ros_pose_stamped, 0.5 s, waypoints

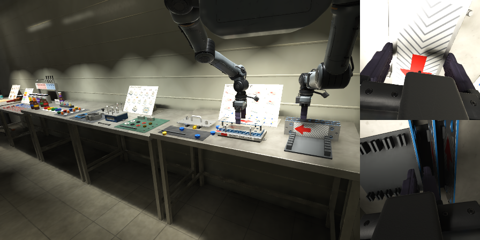R 531 -282 128, 0 0 -100, 96 -29 0, 14. L 518 56 109, 0 -1 -100, 96 -28 0, 89. Base. Camera -701 33 505, 90 31 -30, 30 -95 -8
right_pose: {position: {x: 0.5310, y: -0.2825, z: 0.1281}, orientation: {x: 0.802, y: 0.597, z: 0.000, w: 0.001}}
right_gripper: {position: 0.0143}
left_pose: {position: {x: 0.5181, y: 0.0559, z: 0.1086}, orientation: {x: 0.800, y: 0.600, z: -0.002, w: 0.003}}
left_gripper: {position: 0.0894}
base: {forward: 0.0000, left: 0.0000, turn_left: 0.000}

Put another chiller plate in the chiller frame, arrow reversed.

right_pose: {position: {x: 0.5310, y: -0.2827, z: 0.0922}, orientation: {x: 0.802, y: 0.598, z: -0.001, w: 0.001}}
right_gripper: {position: 0.0003}
left_pose: {position: {x: 0.5175, y: 0.0564, z: 0.0704}, orientation: {x: 0.800, y: 0.600, z: -0.002, w: 0.004}}
left_gripper: {position: 0.0940}
base: {forward: 0.0000, left: -0.0001, turn_left: 0.000}
